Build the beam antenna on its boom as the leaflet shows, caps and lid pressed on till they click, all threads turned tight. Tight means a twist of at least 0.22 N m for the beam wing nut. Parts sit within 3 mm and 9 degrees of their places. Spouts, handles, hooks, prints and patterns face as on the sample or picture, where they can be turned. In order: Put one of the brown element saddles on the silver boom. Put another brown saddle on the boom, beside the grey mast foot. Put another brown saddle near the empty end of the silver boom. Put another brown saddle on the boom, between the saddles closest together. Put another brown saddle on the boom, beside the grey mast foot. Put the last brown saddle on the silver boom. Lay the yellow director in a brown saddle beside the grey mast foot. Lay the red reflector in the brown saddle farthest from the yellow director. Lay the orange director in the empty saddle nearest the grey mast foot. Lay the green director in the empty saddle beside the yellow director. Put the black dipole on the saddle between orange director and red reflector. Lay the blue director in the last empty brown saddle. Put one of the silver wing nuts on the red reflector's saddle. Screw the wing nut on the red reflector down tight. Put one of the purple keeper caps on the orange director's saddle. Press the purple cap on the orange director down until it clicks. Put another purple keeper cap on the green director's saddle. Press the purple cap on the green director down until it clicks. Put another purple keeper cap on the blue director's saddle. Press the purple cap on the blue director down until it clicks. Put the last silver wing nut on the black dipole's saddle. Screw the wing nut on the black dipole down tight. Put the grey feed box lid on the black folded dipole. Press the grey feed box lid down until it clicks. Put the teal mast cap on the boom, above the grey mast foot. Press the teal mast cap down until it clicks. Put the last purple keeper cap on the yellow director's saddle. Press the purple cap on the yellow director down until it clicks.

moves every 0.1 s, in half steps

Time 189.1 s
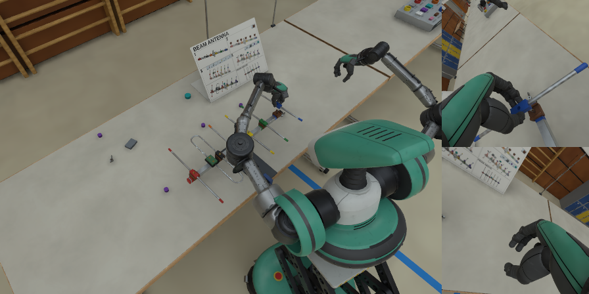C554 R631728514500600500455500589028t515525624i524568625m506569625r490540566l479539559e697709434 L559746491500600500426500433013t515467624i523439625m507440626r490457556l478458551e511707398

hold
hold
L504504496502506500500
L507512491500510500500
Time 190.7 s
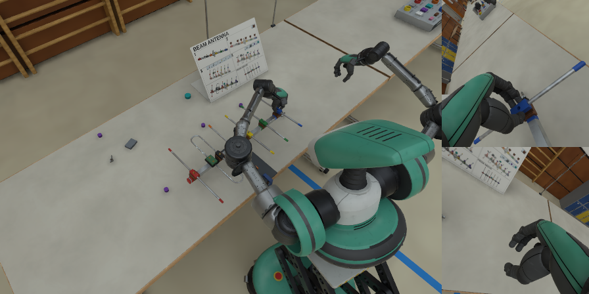C554 R631728514500600500455500589028t515525624i524568625m506569625r490540566l479539559e697709434 L560754489500600500423500436013t516467624i523439625m506440625r490457556l478458551e509712398

L500510502
L500508502
L496506496e494496496
L492504495
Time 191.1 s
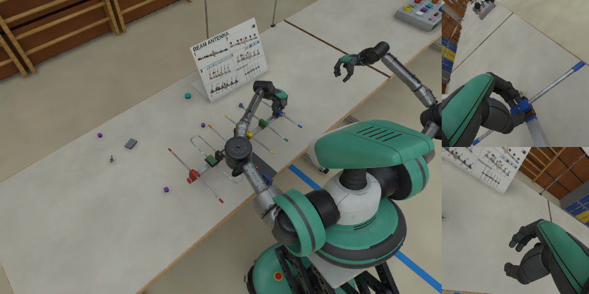C554 R631728514500600500455500589028t515525624i524568625m506569625r490540566l479539559e697709434 L560755489500600500423500436013t516468624i523439625m506441625r490457556l478458551e509712398

L498504500
L507504508
L504502504
L498502498t500485495i500506498m500507497
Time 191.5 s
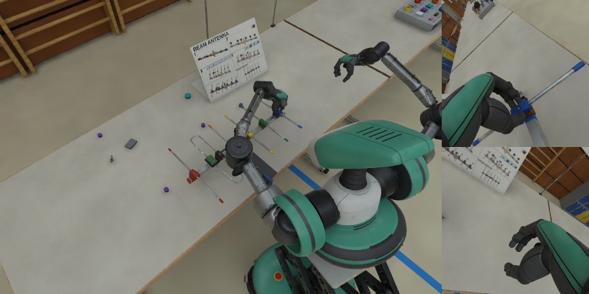C554 R631728514500600500455500589028t515525624i524568625m506569625r490540566l479539559e697709434 L560756490500600500423500436013t516468624i523440625m505441625r490457556l478458551e510712398

L496502498t500494498i500501499m500502499
Lt500499500i500499500m500499500
Lt500501500i499498500m500498500
Lt500501500i500498500m500498500
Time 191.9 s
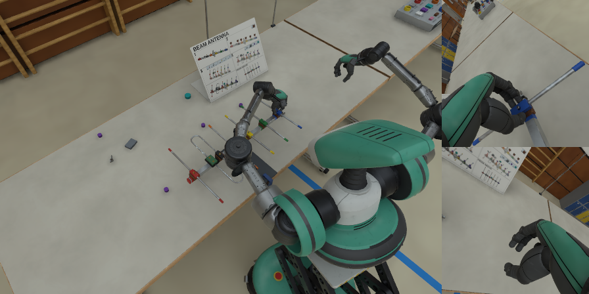C554 R631728514500600500455500589028t515525624i524568625m506569625r490540566l479539559e697709434 L560756489500600501423500436016t516470625i523438625m506440625r490457556l478458551e509712398

Lt500502499i500497500m500497500
Lt500505499i500494500m500492500r500501501l500501501
Lt499505500i500492501m500491501r500501502
Li500497501m500491501r500502506l500501504
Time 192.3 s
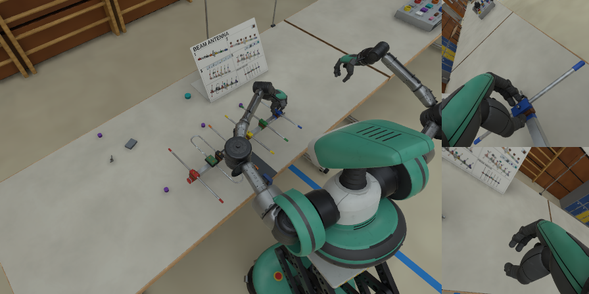C554 R631728514500600500455500589028t515525624i524568625m506569625r490540566l479539559e697709434 L560756489500600500423500436026t516474624i523432625m506433625r490458557l478459551e509712398

Lm501496500r500501504
Lt499500500m501501500r500503504l501501506
Lr500501505
Lm500502500l501501504
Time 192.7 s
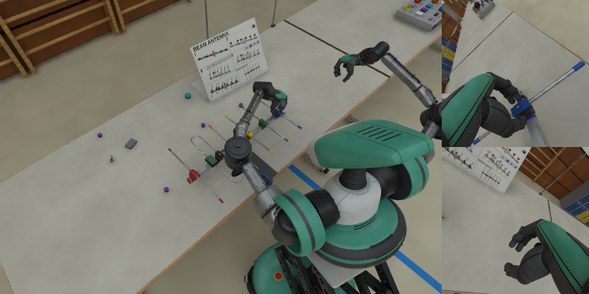C554 R631728514500600500455500589028t515525624i524568625m506569625r490540566l479539559e697709434 L560756489500600500423500436029t515475624i523432626m507431625r490461563l478460557e509712398

Lr500499503
hold
R498500498i500501500 L500496500
R490506499 L500486500
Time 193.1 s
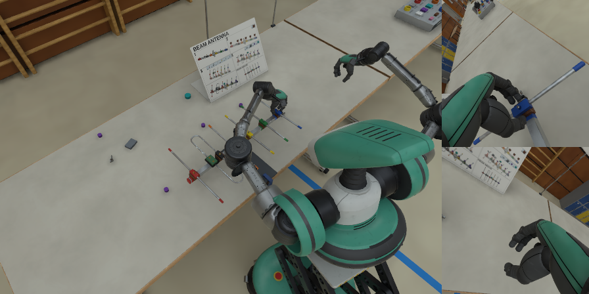C554 R631728514500600500455500589029t515525624i524569625m506569625r490540566l479539559e697709434 L560756490500600500423500436028t515475624i523432626m506431625r490460566l479461559e509712398

R476516498500502500500 L498472496
R454530496500504500500 L483458487500494500500
R433542493500504500500 L464450477500488500500
R419550492500506500500 L437458463500480500500e438470455
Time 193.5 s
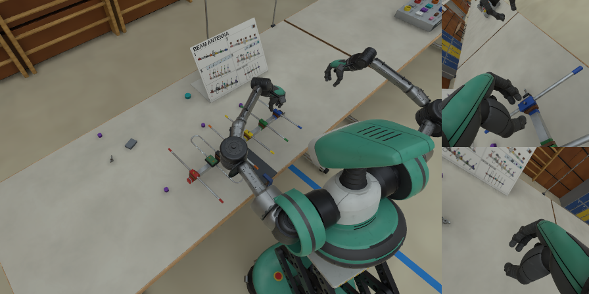C554 R620735513500600500458500591029t515525624i524569625m506569625r490540566l479539559e694710437 L555747486500600501427500432028t515475624i523432626m506431625r490460566l479461559e505709395

R413556493500506500500 L420474450500472500500e423474436
R411558491500506500500 L412484445498468498500e424480430
R411556491500506500500 L411484443498468498500e432484425
R411558493500506500500 L409484443498470500500e440486422
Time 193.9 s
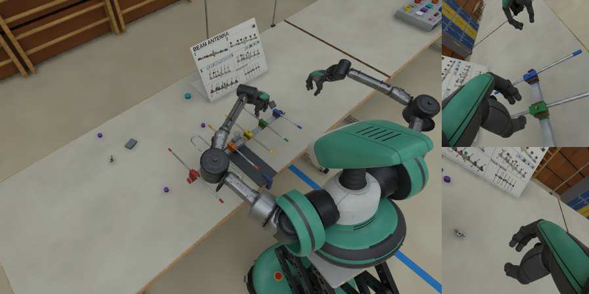C554 R600748512500600500462501592029t515525624i524569625m506569625r490540566l479539559e684711445 L536743474500600501445501416028t515475624i523432626m506431625r490460566l479461559e489704380

R411558493500506500500 L411482443500470500500e448488422
R411558493502508500500 L412484445500470500500e456490423
R413556493502506500500 L412484445498468500500
R421554492500506500500 L412484445498468500500
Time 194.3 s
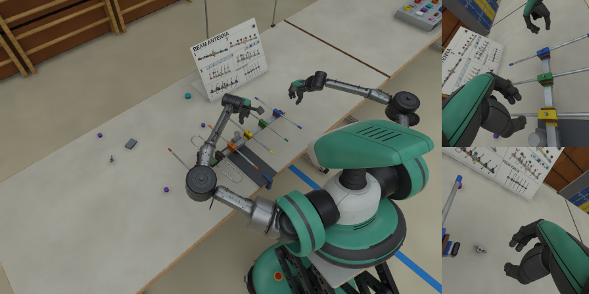C554 R581760510501600500466501594029t515525624i524569625m506569625r490540566l479539559e670714452 L516740462500600501466501406028t515475624i523432626m506431625r490460566l479461559e479702363

R431552493500506500500 L412482445498470500500
R458544495e463510511 L411482443498470500500
R482532497 L411484443498468500500
R498514500 L412484445498468500500e487500429
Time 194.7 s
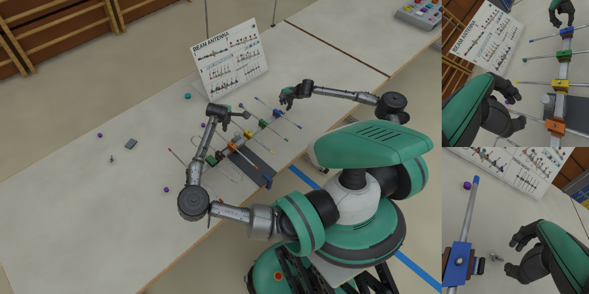C554 R573769509501600500468501595029t515525624i524569625m506569625r490540566l479539559e662717455 L497736450500600501489501401028t515475624i523432626m506431625r490460566l479461559e474703347

L412482445500468500500e493500434
L412484445500470500500
L412482445498470502500
L412486445498468500500
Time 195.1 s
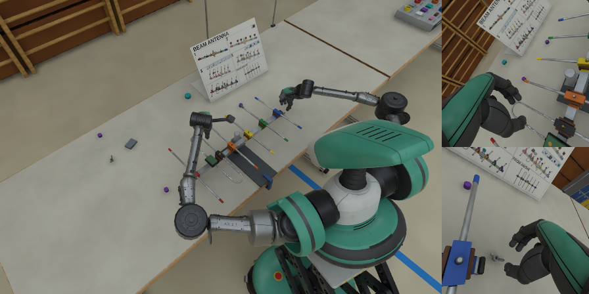C554 R573769509501600500468500595029t515525624i524569625m506569625r490540566l479539559e662717455 L478733438500600501513501401028t515475624i523432626m506431625r490460566l479461559e473704333

L412484447500468500500
L412484445498468500500
L412482445498470500500
L420484450500472502500
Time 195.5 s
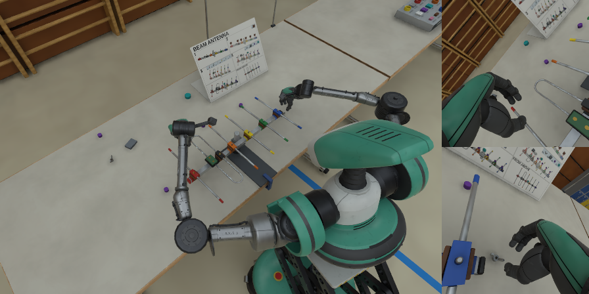C554 R573769509501600500468500595029t515525624i524569625m506569625r490540566l479539559e662717455 L459729426500600501535500406028t515475624i523432626m506431625r490460566l479461559e473707323

L431488457500476502500
L452490470498482500500
R500500500 L470494480498488500500
L487496491
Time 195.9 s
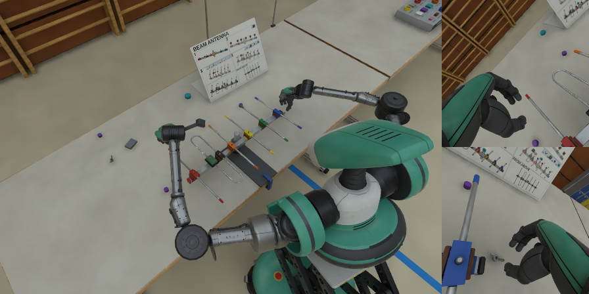C554 R573769509501600500468500595029t515525624i524569625m506569625r490540566l479539559e662717455 L449728421500600500546500411028t515475624i523432626m506431625r490460566l479461559e474708320

hold
hold
hold
R498508498
R496520498500498500500
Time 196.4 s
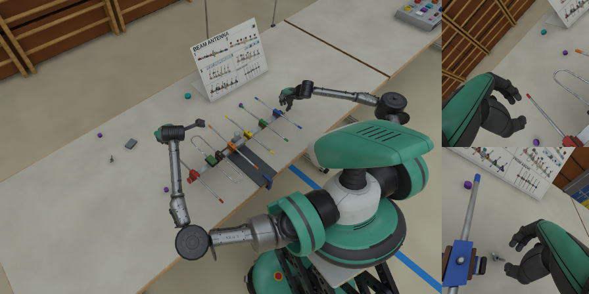C554 R573770509501600500468500595029t515525624i524569625m506569625r490540566l479539559e662717455 L449728420500600500546500411028t515475624i523432626m506431625r490460566l479461559e474708319

R492536499500496500500
R490548499500494502500
R492548499 L500500500
R496540498500498500500t500503500i500497500m500497500
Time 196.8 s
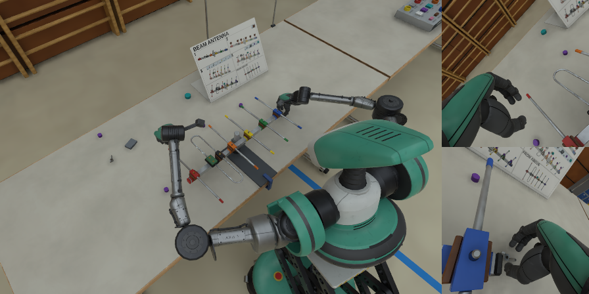C554 R571780509500600500465500594029t515525624i524569625m506569625r490540566l479539559e660721455 L449728421500600500546500411028t515475624i523432626m506431625r490460566l479461559e474708319

R500530500t500504499i500498499m500498499
R500522500t500502500i500498500m500498500
R500512500t500503500i500498500
Rt501506499i500497500m500497500r500500498l500500498
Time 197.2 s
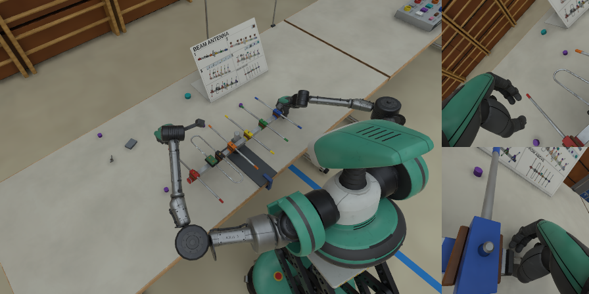C554 R571784509500600500465500594022t515529624i524566625m506566625r490540566l479539559e659723455 L449728420500600500546500411028t515475624i523432626m506431625r490460566l479461559e474708319

Rt500501500i500499500m500499500r500500501l500499500
Rt500504499i500498499m500497499r500500499l500500499
Rt500507498i499496499m500496499r500501498l500500498
Rt501509498i499495499m500495499r500500497l501500497
Rr500500497l501501497
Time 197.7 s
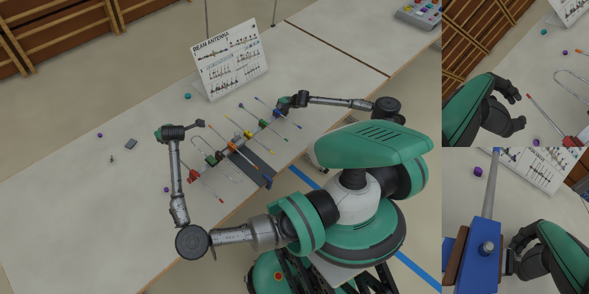C554 R571784509500600500465501594009t516537622i523562624m506561624r490540563l479539557e659723455 L449728420500600500546500411028t515475624i523432626m506431625r490460566l479461559e474708319

Rt499495502i501502501m500501501r500500503l500500503
Rt499492502i501504501m500498501
hold
Rm500496501
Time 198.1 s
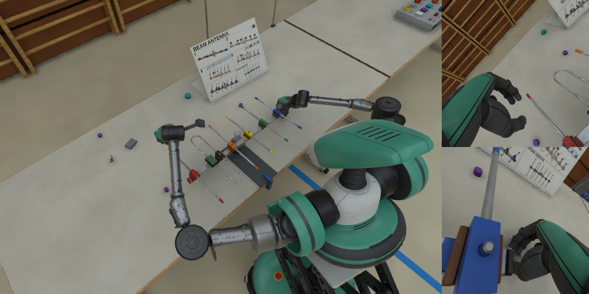C554 R571784509500600500465500594015t515531624i524564625m506559625r490540566l479539559e659723455 L449728420500600500546500411028t515475624i523432626m506431625r490460566l479461559e474708319

Rm501496500
Rm501495500
Rm500495500
Rm500495500
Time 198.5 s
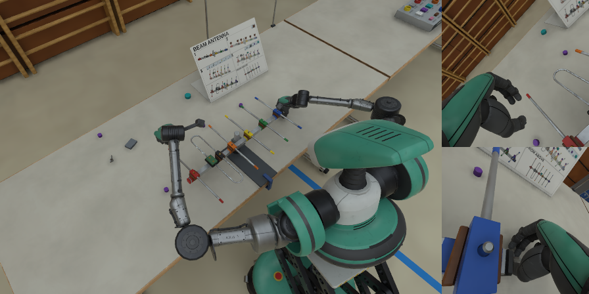C554 R571784509500600500465500594014t515530624i524565625m507554625r490540566l479539560e659723455 L449728420500600500546500411028t515475624i523432626m506431625r490460566l479461559e474708319

Rt501505499i500498499m500499499l500500499
Rt501509498i499495499m500498498r500500497l500500498
Rt501510498i499495499m499498498l501500497
Rt500505499m499499499r500500497
